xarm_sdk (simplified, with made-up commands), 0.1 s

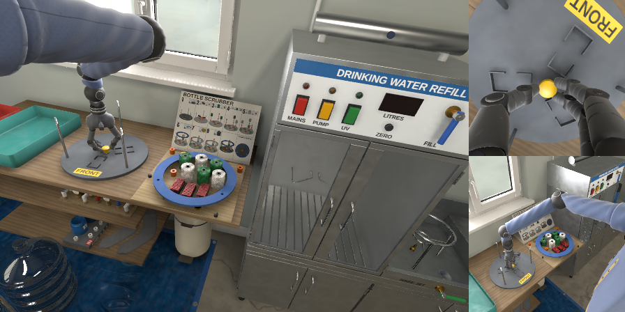R 853 -83 54, -1 0 -100, -37 93 0, 24, tips 0 -25 175, 15 22 177, -15 21 177. Base. Camera -155 -596 760, 82 -8 -57, -1 -99 11
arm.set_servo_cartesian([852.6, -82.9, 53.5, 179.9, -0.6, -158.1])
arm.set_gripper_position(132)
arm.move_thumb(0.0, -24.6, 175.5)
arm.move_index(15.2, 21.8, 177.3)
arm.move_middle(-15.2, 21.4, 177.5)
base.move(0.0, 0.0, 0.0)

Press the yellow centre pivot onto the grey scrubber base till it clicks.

arm.set_servo_cartesian([853.0, -82.9, 53.6, 180.0, -0.6, -158.0])
arm.set_gripper_position(151)
arm.move_thumb(0.0, -27.0, 175.6)
arm.move_index(15.2, 24.2, 177.5)
arm.move_middle(-15.2, 23.8, 177.6)
